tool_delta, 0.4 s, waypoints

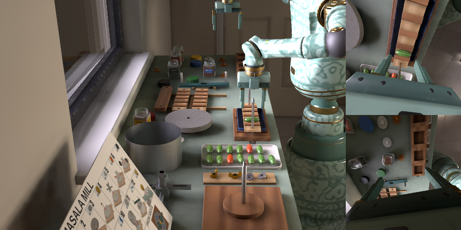R 241 524 2242, 0 100 -1, 100 0 3, 110. L 264 659 1582, -1 100 1, 100 1 -8, 61. Base. Camera 774, -2 40 92, 100 4 0

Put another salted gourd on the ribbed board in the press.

R500500499 L470492430499500479500 B500500500
